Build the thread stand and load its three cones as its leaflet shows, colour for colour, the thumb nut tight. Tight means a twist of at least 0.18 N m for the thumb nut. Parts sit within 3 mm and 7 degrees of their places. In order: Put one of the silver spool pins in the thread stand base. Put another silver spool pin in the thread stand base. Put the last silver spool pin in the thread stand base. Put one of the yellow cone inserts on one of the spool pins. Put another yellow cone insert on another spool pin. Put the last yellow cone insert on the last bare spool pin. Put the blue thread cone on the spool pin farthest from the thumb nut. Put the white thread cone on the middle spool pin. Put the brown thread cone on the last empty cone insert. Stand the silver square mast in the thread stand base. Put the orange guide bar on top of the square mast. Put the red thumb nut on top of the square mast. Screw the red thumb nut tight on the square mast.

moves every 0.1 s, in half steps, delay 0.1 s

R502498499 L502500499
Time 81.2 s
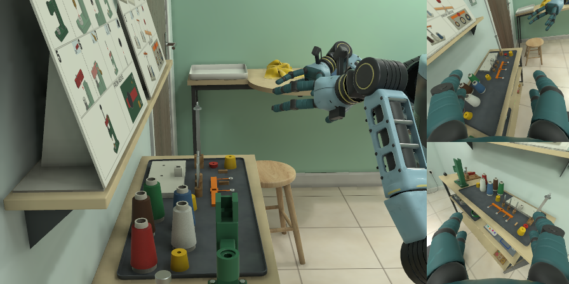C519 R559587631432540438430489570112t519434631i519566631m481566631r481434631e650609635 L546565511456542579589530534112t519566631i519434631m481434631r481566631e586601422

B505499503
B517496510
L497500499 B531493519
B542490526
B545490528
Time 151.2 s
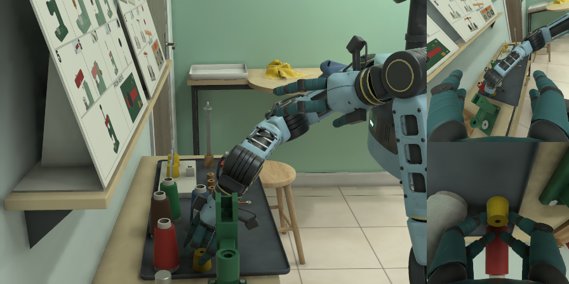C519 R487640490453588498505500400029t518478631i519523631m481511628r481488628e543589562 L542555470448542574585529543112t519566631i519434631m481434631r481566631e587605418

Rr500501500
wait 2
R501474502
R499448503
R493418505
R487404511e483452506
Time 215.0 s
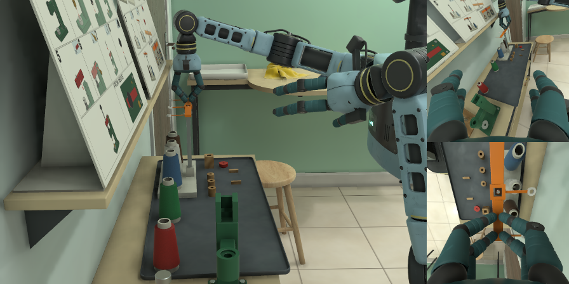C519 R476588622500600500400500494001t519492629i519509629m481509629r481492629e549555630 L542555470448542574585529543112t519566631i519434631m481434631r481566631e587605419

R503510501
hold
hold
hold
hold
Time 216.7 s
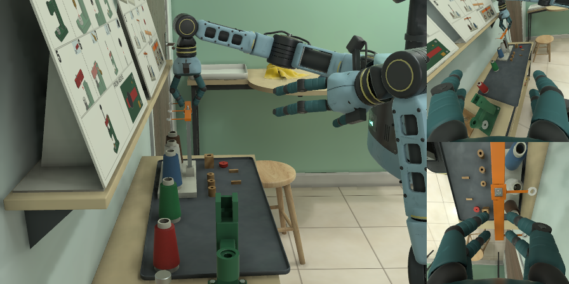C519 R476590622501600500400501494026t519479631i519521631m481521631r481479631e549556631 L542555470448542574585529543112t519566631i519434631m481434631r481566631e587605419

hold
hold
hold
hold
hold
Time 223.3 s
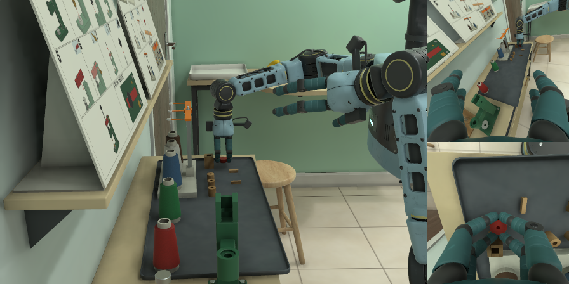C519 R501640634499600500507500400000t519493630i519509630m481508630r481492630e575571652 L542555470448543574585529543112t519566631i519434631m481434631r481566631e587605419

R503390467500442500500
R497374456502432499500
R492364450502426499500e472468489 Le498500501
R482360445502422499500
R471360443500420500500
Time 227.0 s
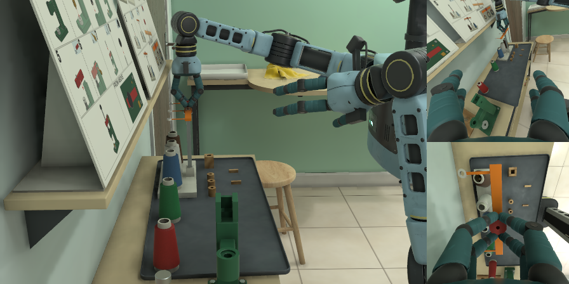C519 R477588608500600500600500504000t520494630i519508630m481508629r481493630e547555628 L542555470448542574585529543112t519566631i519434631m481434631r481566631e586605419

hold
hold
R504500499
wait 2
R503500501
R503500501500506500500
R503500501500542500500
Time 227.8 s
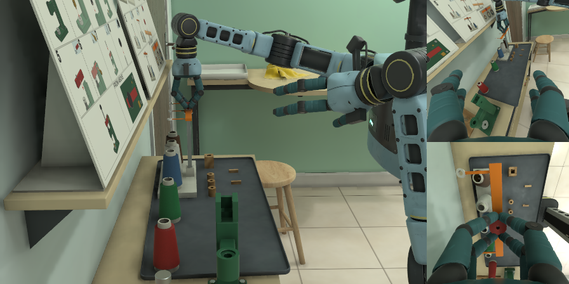C519 R477588608500600500600500504000t520494630i519508630m481508629r481493630e547555629 L542555470448542574585529543112t519566631i519434631m481434631r481566631e586605419

R503500501500584500500
R502500499500618500500e499498498
R502500499500634500500
R502500499500640500500
R502500499500644500500
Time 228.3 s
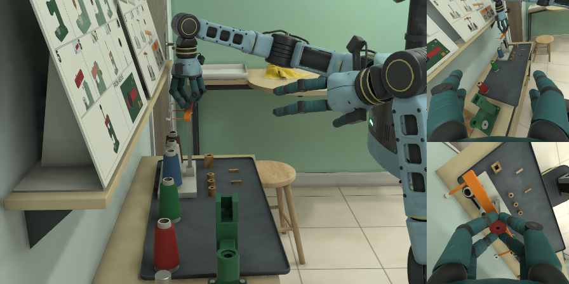C519 R477589608500600500585500447000t520494630i519508630m481508629r481493629e548555629 L542555470448542574585529543112t519566631i519434631m481434631r481566631e587605419

R503500501499644498500e499498496
R503500501499644498500
R503500501500644500500
R502500499500644500500
R502500499500646500500
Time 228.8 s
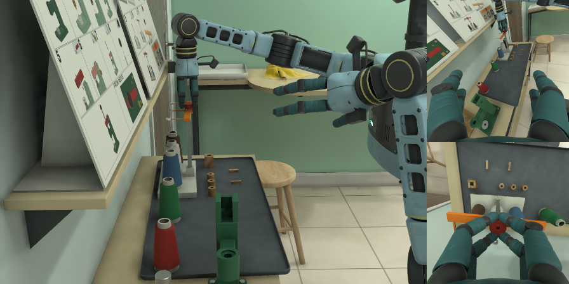C519 R477589608500600500505500400000t520494630i519508630m481508629r481493629e547555629 L542555470448542574585529543112t519566631i519434631m481434631r481566631e586605419

R503500501500646500500e499496498
R503500501500646500500
R503498501500644500500
R503500501500644500500
R503500501500644500500
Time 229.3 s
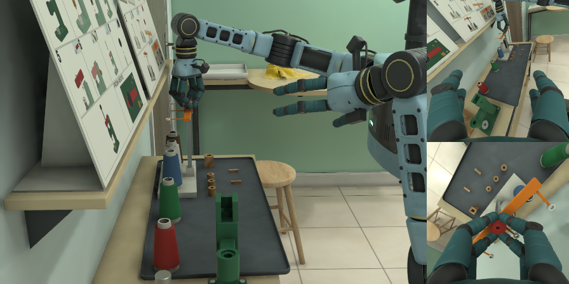C519 R477589608500600500416500446000t520494630i519508630m481508629r481493629e547555629 L542555470448542574585529543112t519566631i519434631m481434631r481566631e586605419

R504498501500644500500e499500498
R504498499500638500500
R502498499500602500500
hold
hold
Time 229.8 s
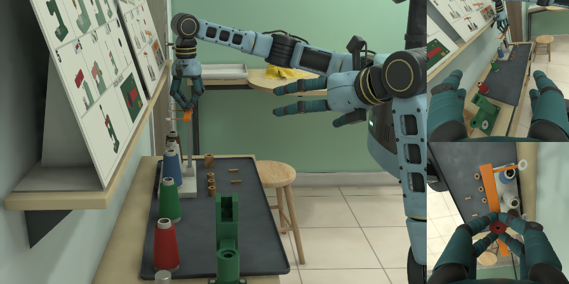C519 R477589608501600500402501520000t520494630i519508630m481508630r481493629e547555628 L542555470448543574585529543112t519566631i519434631m481434631r481566631e586605419

hold
hold
hold
R504500501500502500500m500491496r500509496
Rt499501499i500495498m500495498r500504498
Rt499494500i500504500m500504500r500496500
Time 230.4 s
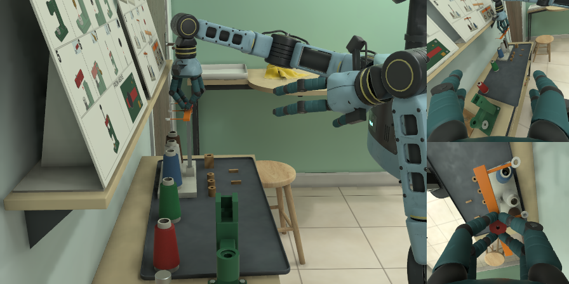C519 R477589608500600500404500526000t520494630i519508630m481508630r481493629e547555628 L542555470448542574585529543112t519566631i519434631m481434631r481566631e586605419

Rt499489501i500509501m500509501r500490501
Rt499490501i500510501m500510501r500490501
Rt500493501i500510502m500509502r500490502
Ri500505501m500505501r500496501
Rt500499500i500501500m500501500
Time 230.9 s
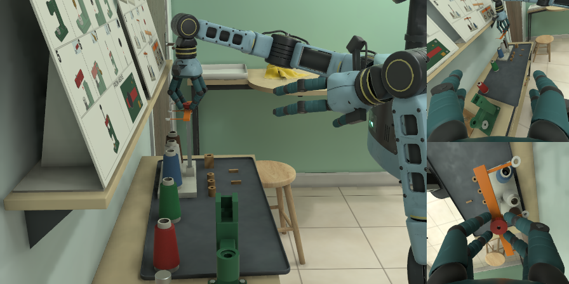C519 R477589608501600500404501527020t519482631i519518631m481518631r481482631e547555629 L542555470448542574585529543112t519566631i519434631m481434631r481566631e586605419

R503498501501492502500
R503498501501456502500t500501500i500499500m500499500
R503498501498412501500e499496498
R502498499498378501500
R502498499500360500500
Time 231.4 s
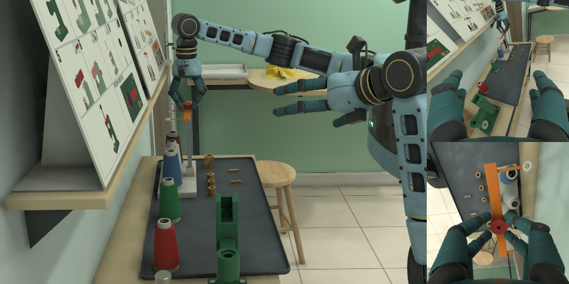C519 R477589608500600500400500501020t519482631i519518631m481518631r481481631e548555629 L542555470448542574585529543112t519566631i519434631m481434631r481566631e586605419

R502500499500354500500
R503500501500352500500e499498498
R503500501500352500500
R503498501500350500500
R502500499500350500500
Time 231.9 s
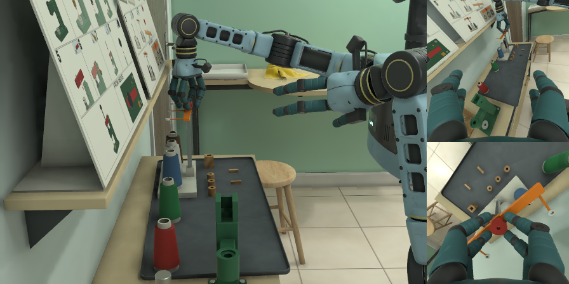C519 R477589608500600500442500419019t519482631i519518631m481518631r481481631e548555629 L542555470448542574585529543112t519566631i519434631m481434631r481566631e586605419

R502498499500350500500
R502498499500350500500e501498497
R503498501501352502500
R503498501501352502500
R503498501498350501500
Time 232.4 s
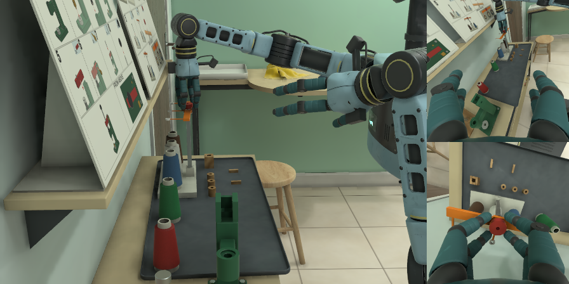C519 R477589608500600500537500407019t519482631i519518631m481518631r481481631e547555629 L542555470448542574585529543112t519566631i519434631m481434631r481566631e587605419

R502500499500350500500
R502500499500350500500e499496496
R502500499501350502500
R503498501501358502500
R504498501500394500500
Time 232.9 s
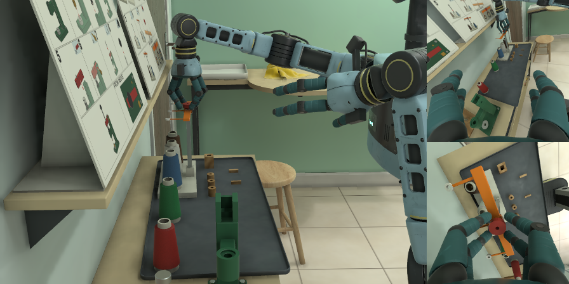C519 R477589608500600500598500480019t519482631i519518631m481518631r481481631e547555629 L542555470448543574585529543112t519566631i519434631m481434631r481566631e586605419

R503500501500438500500
hold
hold
hold
hold
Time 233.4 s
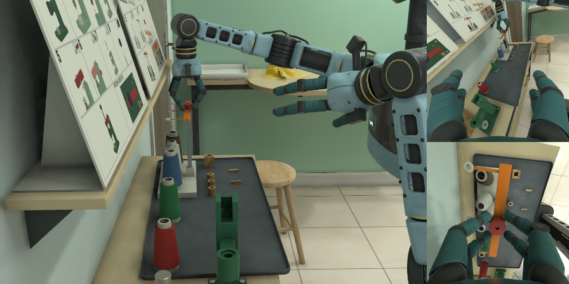C519 R477589608500600500599500517019t519482631i519518631m481518631r481481631e547555629 L542555470448542574585529543112t519566631i519434631m481434631r481566631e586605419

Rt500505500i500495500m500495500r500505500
hold
Rt500505500i500495500m500495500r500505500
Rt500505500i500495500m500495500r500505500
Rt500505500i500495500m500495500r500505500
Rt500505500i500495500m500495500r500505500
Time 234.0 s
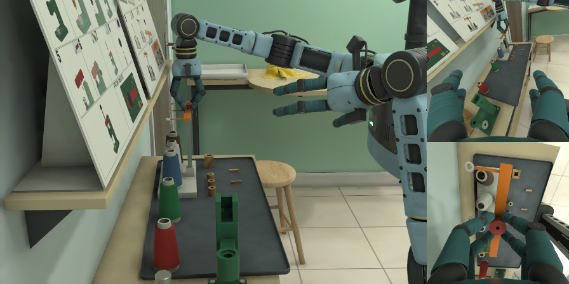C519 R477589608500600500599500516008t519488631i519513631m481513631r481487631e547555629 L542555470448542574585529543112t519566631i519434631m481434631r481566631e586605419

R504498499500508500500t500499500i500494500m500500499r500506500
R504498499500544500500i500494499m500500499r500506499
R502498499500586500500t500502499i500498499m500497499r500503499
R503498501500622500500t500508497i500493496m500490497r500507496e499496498
R503498501500640500500t500512496i500488494m500485494r500513494
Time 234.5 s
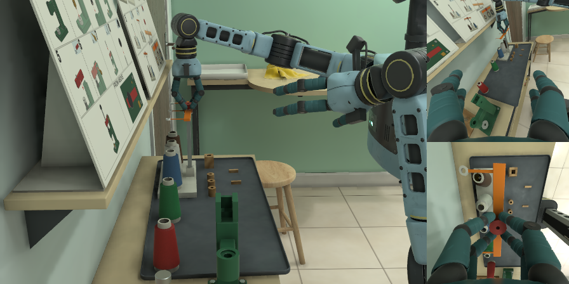C519 R477589608500600500600500499004t519489631i519509632m481512631r481490632e547555629 L542555470448542574585529543112t519566631i519434631m481434631r481566631e586605419

R503498501500646500500t500512495i500483492m500482492r500517492
R504498501500648500500i500484492r500517491
R504498501500650500500t499508496
R504498501500650500500r500516492e497496497
R503496501500650500500
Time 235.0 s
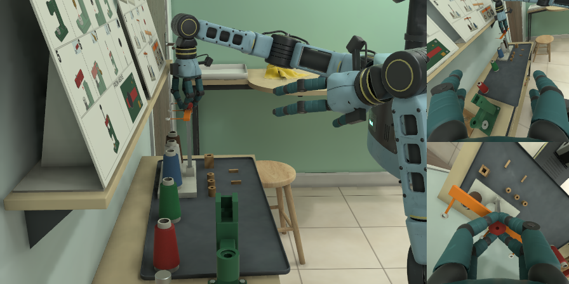C519 R477589608500600500558500418000t520496629i519505630m481507630r481493631e547556629 L542555470448542574585529543112t519566631i519434631m481434631r481566631e586605419

R503496501500650500500
R502496499500650500500
R502498499500650500500e499496496
R504498499500650500500
R504496501500650500500
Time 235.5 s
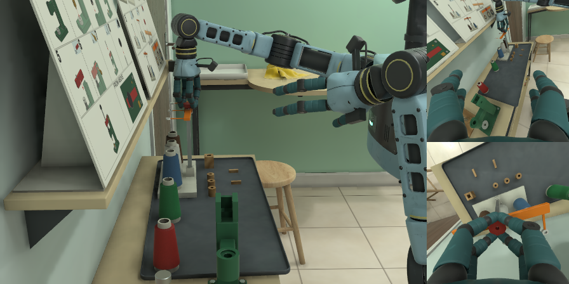C519 R477589608500600500463500407000t520496629i519505630m481507630r481493631e548555629 L542555470448543574585529543112t519566631i519434631m481434631r481566631e586605419

R504498501500650500500
R503498501500650500500
R502498499498650501500e499498498
R502496499498642501500
R504496499500606500500
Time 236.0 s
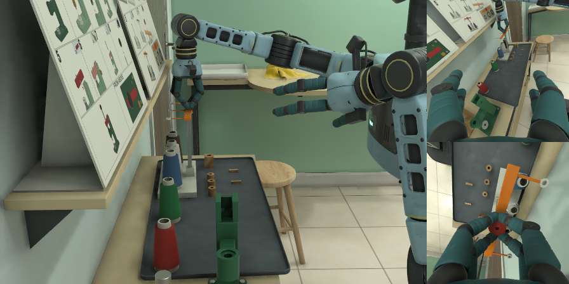C519 R477589608500600500402500481000t520496629i519505630m481507630r481493631e547555629 L542555470448542574585529543112t519566631i519434631m481434631r481566631e586605419

R504496501500562500500
hold
hold
hold
hold
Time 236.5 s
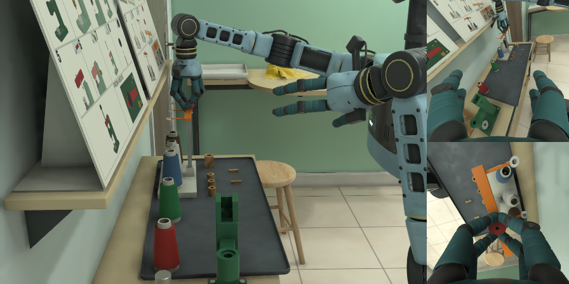C519 R477589608500600500404500526000t520496629i519505630m481507630r481493631e548555629 L542555470448543574585529543112t519566631i519434631m481434631r481566631e586605419

hold
Rt499502499i500493496m500492496r500509495
Rt499493501i500504499m500503499r500498499
Rt499487502i500512501m500510501r500491501
R502498499t499487501i500513501m500511501r500490500
Rt499489501i500512501m500511501r500490500
Rt499493501i500505501m500505501r500493500
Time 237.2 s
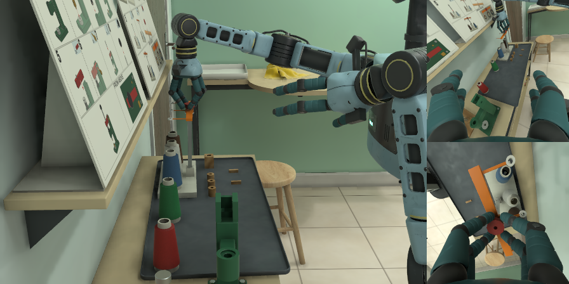C519 R477589608500600500404500527016t519483631i519516631m481516631r481484631e548555629 L542555470448542574585529543112t519566631i519434631m481434631r481566631e586605419

Rt500498500i500501500m500501500r500498500
R503500501500494500500t500501500r500501500
R503500501500456500500t500503500i500499500
R503500501500414500500t500502500
R502498499500378500500
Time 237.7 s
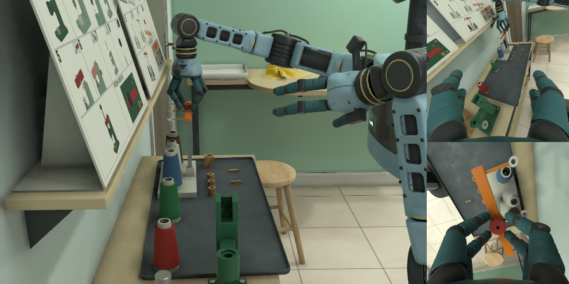C519 R477589608500600500402500522022t519481631i519519631m481519631r481481631e547555629 L542555470448542574585529543112t519566631i519434631m481434631r481566631e586605419

R502498499500360500500e499496496
R502498499500354500500
R504498501500352500500
R504500501500350500500
R503500501500350500500
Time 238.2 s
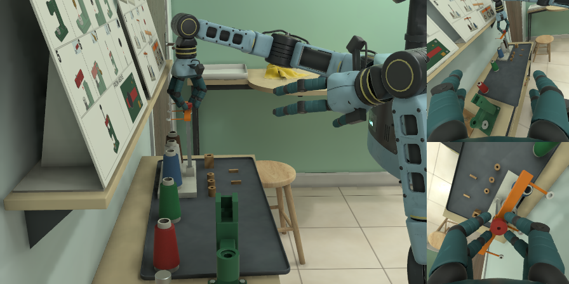C519 R477589608500600500421500439020t519482631i519518631m481519631r481482631e547555629 L542555470448542574585529543112t519566631i519434631m481434631r481566631e586605419

R502500499500350500500e499496496
R502498499500350500500
R502498499500350500500
R503498501500352500500
R503500501500352500500
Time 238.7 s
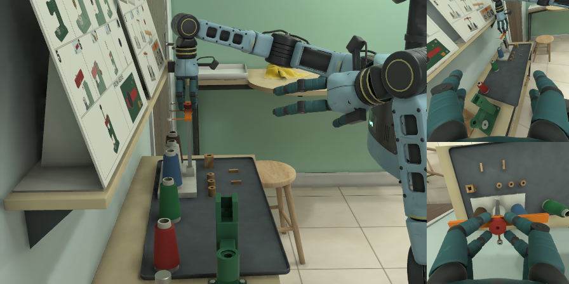C519 R477589608500600500508500400020t519482631i519518631m481519631r481482631e548555629 L542555470448542574585529543112t519566631i519434631m481434631r481566631e586605419

R503500501500352500500
R502500499500350500500e502498499
R502498499498350501500
R503498501499350503500
R503498501499358503500
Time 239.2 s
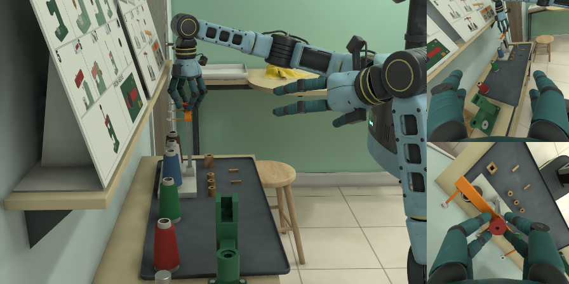C519 R477589608501600500592499461020t519482631i519518631m481519631r481482631e547555629 L542555470448542574585529543112t519566631i519434631m481434631r481566631e587605419

R503498501501394502500
hold
hold
hold
hold
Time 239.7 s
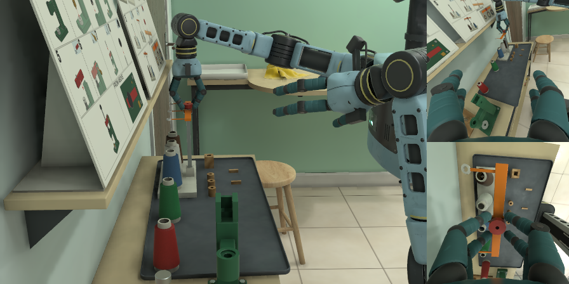C519 R477589608500600500599500516020t519482631i519518631m481519631r481482631e547556629 L542555470448542574585529543112t519566631i519434631m481434631r481566631e587605419

hold
Rt500505500i500495500m500495500r500504500
hold
Rt500505500i500495500m500495500r500504500
Rt500505500i500495500m500495500r500504500
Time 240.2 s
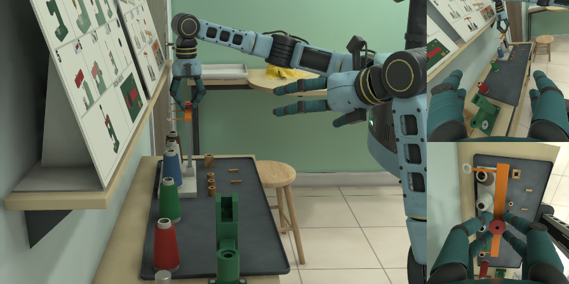C519 R477589608500600500599500516012t519486631i519514631m481515631r481485631e547556629 L542555470448542574585529543112t519566631i519434631m481434631r481566631e587605419

Rt500505500i500495500m500495500r500504500
Rt500505500i500495500m500495500r500504500
R502500499500506500500t500506500i500495500m500500499r500499500
R502500499500544500500t500503499i500498499m500497499r500501499
R502500499500586500500t500505497i500493496m500491496r500507497e499496496
